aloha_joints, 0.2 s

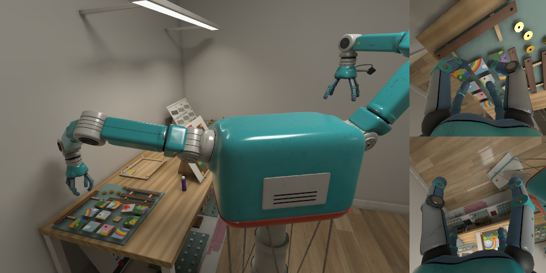R joints 17 146 2 106 -31 93 105, 281 -395 464, 0 0 -100, 0 100 0, 126, tips 0 -73 123, 72 0 123, 0 72 123, -72 0 123. L joints 47 107 -88 64 -53 64 -47, 247 775 125, -1 0 -100, 99 -12 -1, 49, tips 0 31 123, 31 0 123, 0 -31 123, -31 0 123. Torso joints 518. Base. Camera -617 287 654, 93 -7 -35, -9 -99 -4
[0.824, 1.860, -1.544, 1.122, -0.930, 1.111, -0.825, 0.39, 0.000, 0.031, 0.123, 0.031, 0.000, 0.123, 0.000, -0.031, 0.123, -0.031, 0.000, 0.123, 0.298, 2.554, 0.026, 1.847, -0.541, 1.627, 1.832, 1.00, 0.000, -0.073, 0.123, 0.072, 0.000, 0.123, 0.000, 0.072, 0.123, -0.072, 0.000, 0.123, 0.518, 0.000, 0.000, 0.000]

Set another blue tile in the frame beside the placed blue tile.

[0.763, 2.023, -1.577, 1.382, -0.911, 0.984, -0.875, 0.40, 0.000, 0.031, 0.123, 0.031, 0.000, 0.123, 0.000, -0.032, 0.123, -0.031, 0.000, 0.123, 0.297, 2.553, 0.026, 1.846, -0.541, 1.627, 1.832, 1.00, 0.000, -0.073, 0.123, 0.072, 0.000, 0.123, 0.000, 0.072, 0.123, -0.072, 0.000, 0.123, 0.518, 0.000, 0.000, 0.000]
